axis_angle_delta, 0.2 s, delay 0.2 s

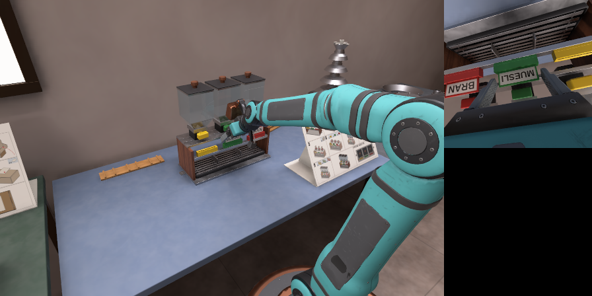R 595 -206 161, 69 -18 -70, 25 97 0, 92. Base. Camera -47 526 668, 60 -62 -50, -72 -69 -1

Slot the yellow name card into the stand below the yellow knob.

position: -0.8 0.1 0.8
base: 0.0 0.0 0.0
